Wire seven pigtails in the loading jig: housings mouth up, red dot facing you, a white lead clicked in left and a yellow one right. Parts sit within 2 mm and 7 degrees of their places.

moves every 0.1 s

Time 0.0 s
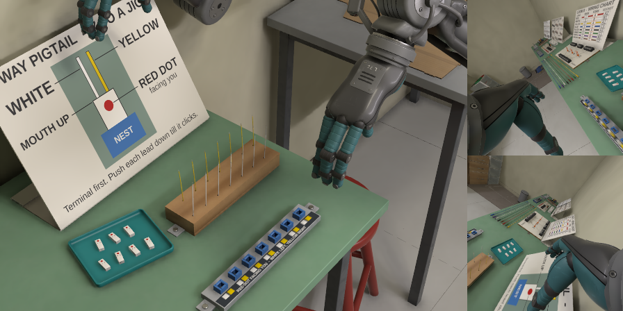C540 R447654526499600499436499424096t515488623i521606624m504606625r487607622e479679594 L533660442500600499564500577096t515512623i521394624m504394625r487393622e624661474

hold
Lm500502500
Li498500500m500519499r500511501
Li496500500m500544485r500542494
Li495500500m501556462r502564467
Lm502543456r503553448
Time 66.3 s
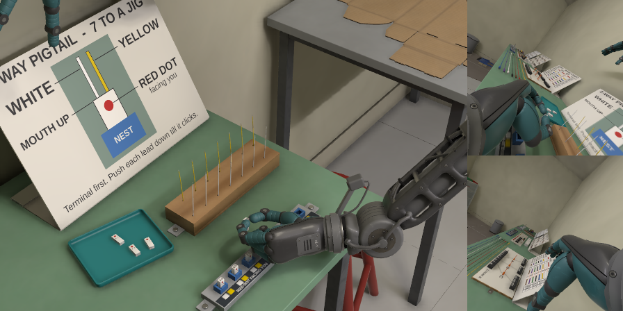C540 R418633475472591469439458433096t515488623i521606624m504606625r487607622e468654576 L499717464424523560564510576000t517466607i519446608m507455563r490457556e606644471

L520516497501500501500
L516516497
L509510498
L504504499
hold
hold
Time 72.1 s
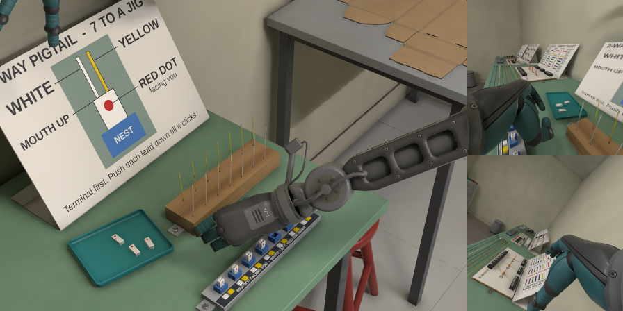C540 R418632475472591469439458433096t515488623i521606624m504606625r487607622e467654576 L482717461451578538577519561007t518469607i518437608m507457574r490459566e603641457

L455501499480498480500
L457503499481498479500
L459507499483497478500
L463511500484497477500
L468515500486497476500e437514509
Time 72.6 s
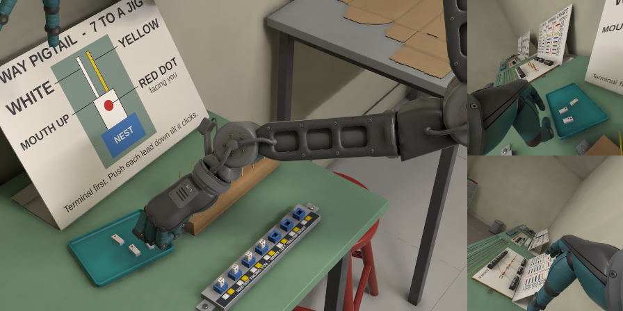C540 R418632475472591469439458433096t515488623i521606624m504606625r487607622e467654576 L462720459482598508580510560007t518469607i518437608m507457574r490459566e576650453

L474517500487498477500e439509512
L481515500490498480500e449505512
L488511501493498485500
L494506500496499492500
L498502500498500497500
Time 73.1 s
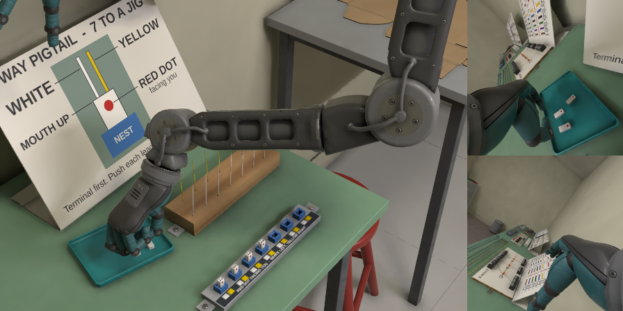C540 R418633475472591469439458433096t515488623i521606624m504606625r487607622e468654576 L454727459511599492578496562007t518469607i518437608m507457574r490459566e554652458

hold
hold
hold
hold
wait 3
L495504506
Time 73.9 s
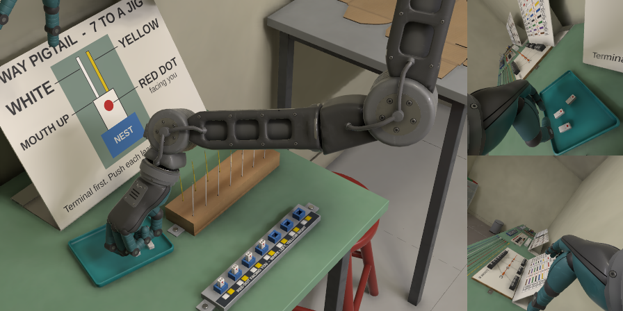C540 R418632475472591469439458433096t515488623i521606624m504606625r487607622e467654576 L454727459512599491578496562007t518469607i518437608m507457574r490459566e553652459

L490509511
L488511514
L490511511
L495510506
L498509503
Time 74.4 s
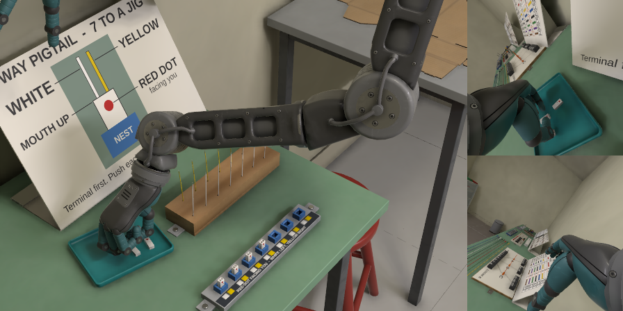C540 R418632475472591469439458433096t515488623i521606624m504606625r487607622e467654576 L449732464512599491578496562007t518469607i518437608m507457574r490459566e548653464

L500506501
hold
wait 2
L500500500t500495500i501506500
hold
hold
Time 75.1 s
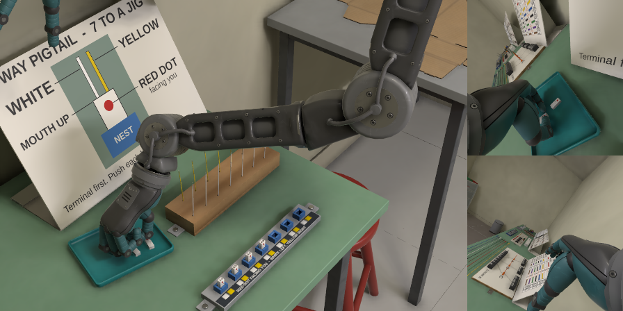C540 R418632475472591469439458433096t515488623i521606624m504606625r487607622e467654576 L449733464512599491578496562002t518466607i519441608m507457574r490459566e547653464

Li500506499
Li500506499
Lt500502500i500503500
Lt500500498i500502498m500500499
Lt500497497i501503497m500500497r500500498
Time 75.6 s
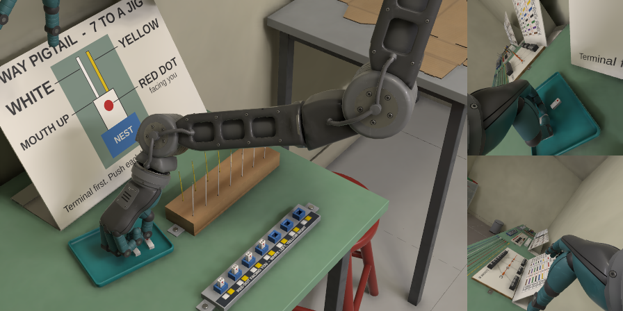C540 R418632475472591469439458433096t515488623i521606624m504606625r487607622e467654576 L449733464512599491578496562000t518466607i519446608m507457574r490459566e547653464

Lt501494496i501504497r500500497
Lm500500497
Lt501493497i501506498m500500497r500500497
Lt500493497i501506497m500500497r500500497
Lm500500497
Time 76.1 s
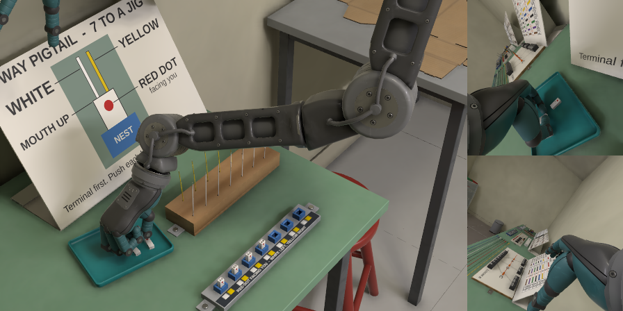C540 R418632475472591469439458433096t515488623i521606624m504606625r487607622e467654576 L449733464512599491578496562000t518465606i519445608m507456569r490459561e547653464

Lm500500497r500500497
hold
L500499500i501507496m500500497r500499497
L500495500501500501500
L500490500502500503500m500500497r500499498
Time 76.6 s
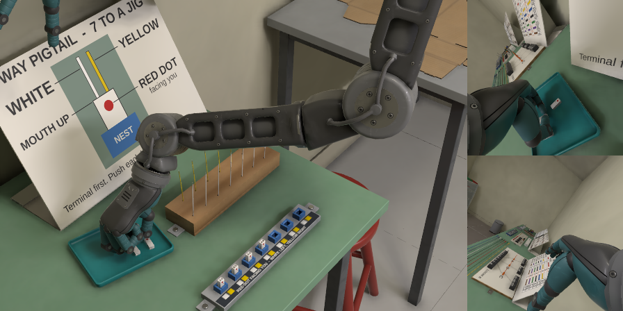C540 R418632475472591469439458433096t515488623i521606624m504606625r487607622e467654576 L449732464511599492578496562000t518465606i519445608m507456565r490459557e548653464

L502484499505500509500
L503480498509501516500
L506476497512501521500m500499499r500499499
L510474497514502523500e546495480
L519477499516502523500e552491481
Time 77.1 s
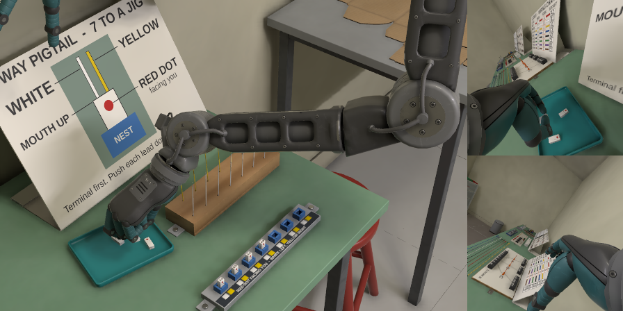C540 R418633475472591469439458433096t515488623i521606624m504606625r487607622e467654576 L450722464484598508579508561000t517465606i519445608m507456563r490457556e564652457

L530483500517502522500
L540491502518501521500
L546496503519501521500
L549500503520501520500
L550501503521500519500
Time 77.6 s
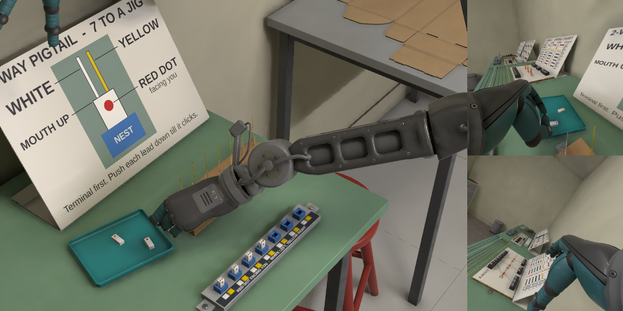C540 R418632475472591469439458433096t515488623i521606624m504606625r487607622e467654576 L469716466453580538576516562000t517465606i519445608m507455563r490457555e593646456

L549502503522499518500
L549503503522497518500
L549503503521496518500
L548503505521495518500
L545505505520494518500
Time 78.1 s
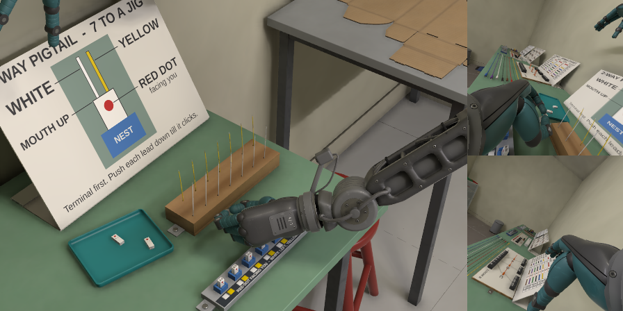C540 R418633475472591469439458433096t515488623i521606624m504606625r487607622e467654576 L492715468432543559569513571000t517465606i519445608m507455563r490457555e608641469

L541508504517494516500
L534511504511496510500
L527514503
L521516502
L516516502
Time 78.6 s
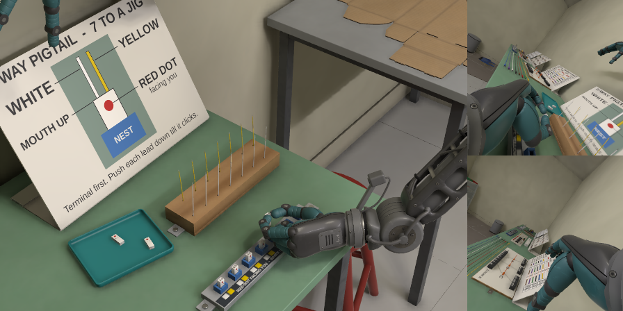C540 R418632475472591469439458433096t515488623i521606624m504606625r487607622e467654576 L508720470423522560563510577000t517465606i519445608m507455563r490457555e609642475

L509510502
hold
hold
hold
hold
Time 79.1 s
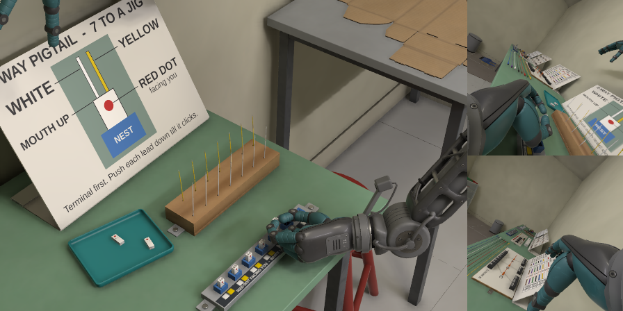C540 R418632475472591469439458433096t515488623i521606624m504606625r487607622e467654576 L510722470424522560564510577000t517465606i519446608m507455563r490457555e608643475

hold
hold
hold
hold
L501502499
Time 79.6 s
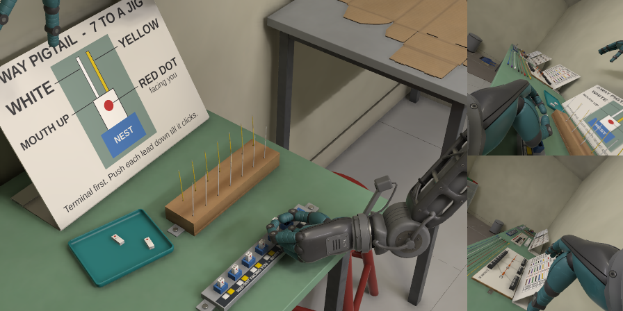C540 R418632475472591469439458433096t515488623i521606624m504606625r487607622e467654576 L510722470424522561564510576000t517465606i519446608m507455563r490457555e608643475

L501504499
L501504498
L500503499
L499502499
L497502500
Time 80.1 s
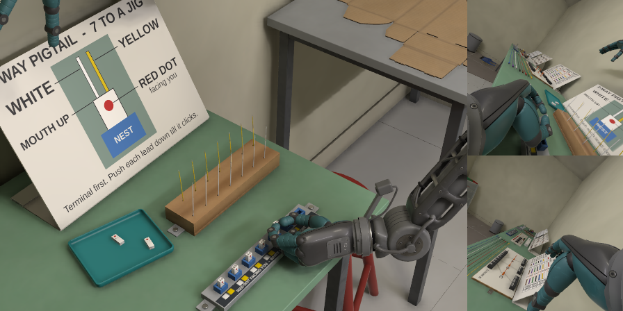C540 R418632475472591469439458433096t515488623i521606624m504606625r487607622e467654576 L511724470424522561564510577000t517465607i519446608m507455563r490457555e607643475

L497502499
L498501500
L500501500
L500501501
L500501501
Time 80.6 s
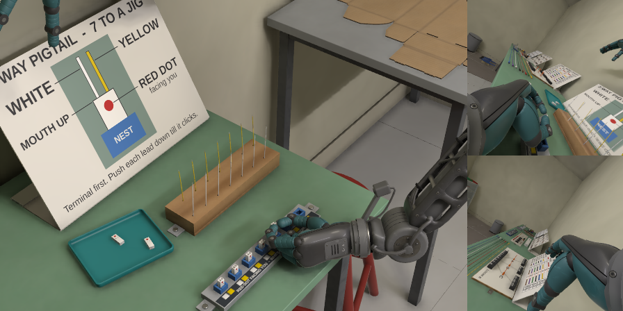C540 R418633475472591469439458433096t515488623i521606624m504606625r487607622e467654576 L510725470424522561564510577000t517466607i519446608m507455563r490457555e606644475

L500501501t501494497
hold
L500501500
L500501500499500499500
L500501500498500497500
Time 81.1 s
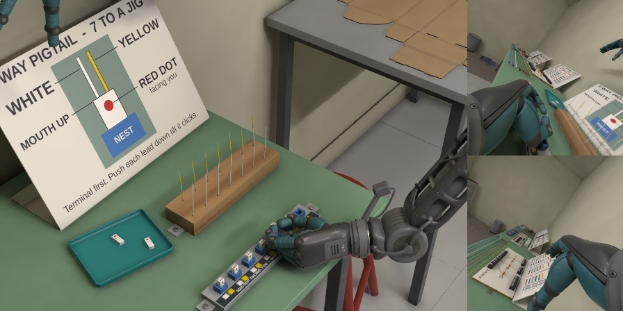C540 R418632475472591469439458433096t515488623i521606624m504606625r487607622e467654576 L510725470424523560564510576000t518466607i519446608m507455563r490457555e606644475

hold
L501501499499500499500
hold
hold
hold
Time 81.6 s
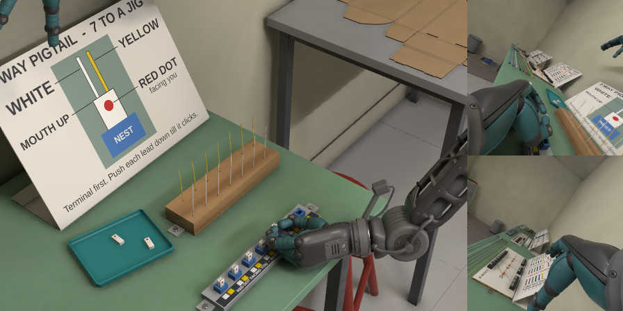C540 R418633475472591469439458433096t515488623i521606624m504606625r487607622e467654576 L510725469424526560564510576000t518466607i519446608m507455563r490457555e607643475

hold
hold
Lt501496499i501503498
Lt500499500i500501500
L500501500t500502500i500498500
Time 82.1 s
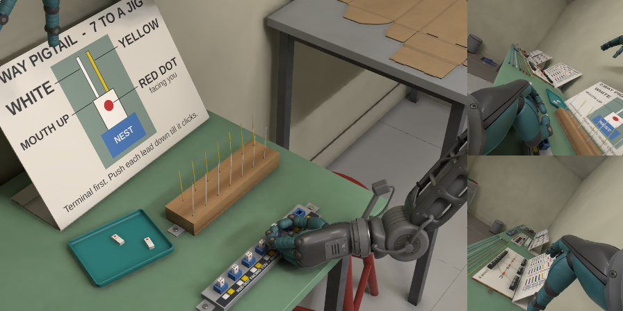C540 R418632475472591469439458433096t515488623i521606624m504606625r487607622e467654576 L510725469424526560564510576000t518466607i519446608m507455563r490457555e607643475

Lt500505501i499496500e499501504
Lt500504500
Lt500501500
hold
Lt500498500
hold
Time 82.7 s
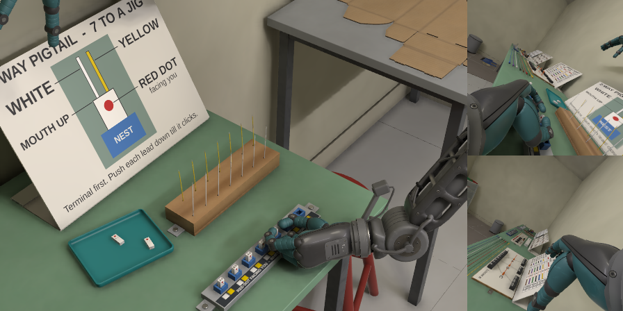C540 R418632475472591469439458433096t515488623i521606624m504606625r487607622e467654576 L510726469424526560564510576005t518468607i518442608m507455563r490457555e606644476

hold
L500490500498501498500t500502499i500495499m500501504r500501504
L498480500494503496500m500502507r500502505
L493473498488506492500m500502507r500502509
L485474497482509489500m499500506
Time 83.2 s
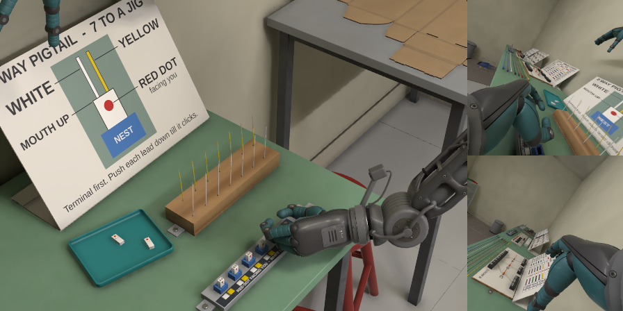C540 R418633475472591469439458433096t515488623i521606624m504606625r487607622e467654576 L509718469430538560569514571007t518470606i518437607m507458570r490460562e613639474

L472482497479508487500m499499505
L464492497478506485500r500500502
L458498497478504484500t500499500
L457499496478504483500
L456500495478503483500
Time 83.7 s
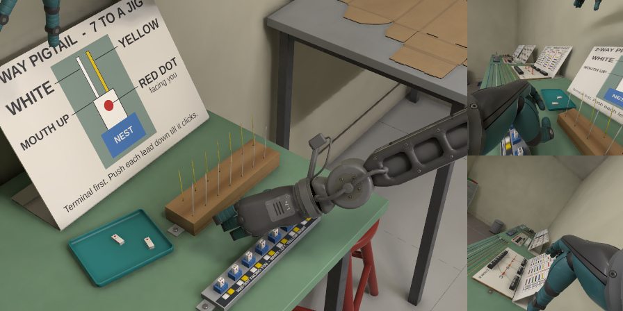C540 R418633475472591469439458433096t515488623i521606624m504606625r487607622e468654576 L490717467451575544580519557008t518469606i518436608m506457574r490460566e611638462

L455501495478502483500
L455502496479501482500
L457503496480500480500
L459506496481500479500e441516482
L462510498482501477500e438517493
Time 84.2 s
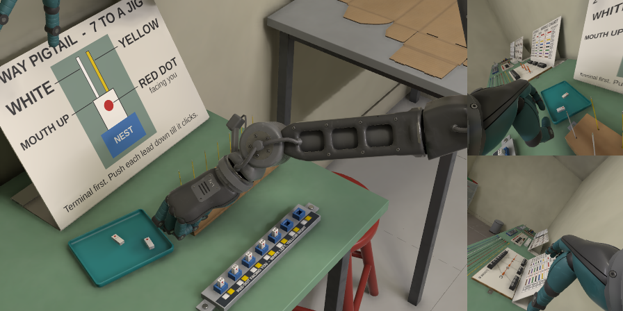C540 R418632475472591469439458433096t515488623i521606624m504606625r487607622e467654576 L469720464479597513586512551007t518469606i518436608m506457574r490460566e587645449

L467515498484501476500e438517503
L473517499486500477500e441515511
L480516500489500481500
L486512500492500485500
L494507500495500491500
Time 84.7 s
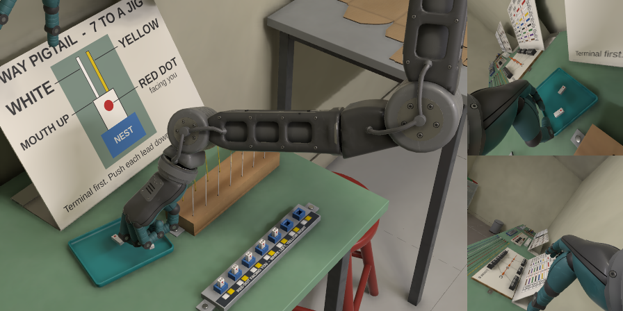C540 R418632475472591469439458433096t515488623i521606624m504606625r487607622e467654576 L459727463512599492587493550007t518469606i518436608m506457574r490460566e560651453

hold
hold
hold
hold
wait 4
L495504506
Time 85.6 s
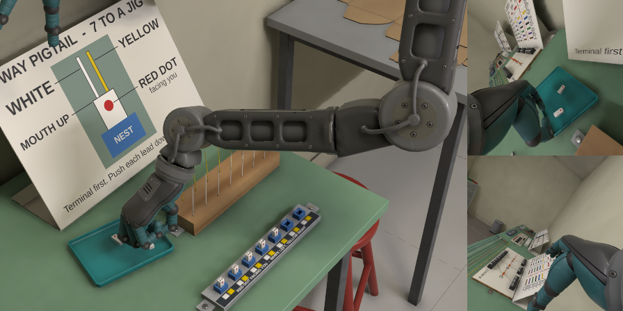C540 R418632475472591469439458433096t515488623i521606624m504606625r487607622e467654576 L460727463513599491586493550007t518469606i518436608m506457574r490460566e559651454

L491509513
L489511516
L491510513
L496510507
L498509503
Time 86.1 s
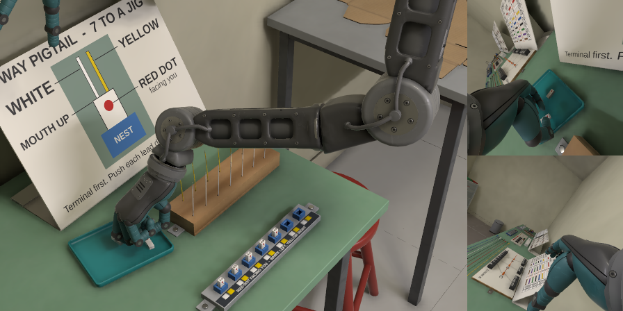C540 R418632475472591469439458433096t515488623i521606624m504606625r487607622e467654576 L456732468514599491586493550007t518469606i518436608m506457574r490460566e553653459

L500506501
hold
hold
hold
Lt500496500i500505500
hold
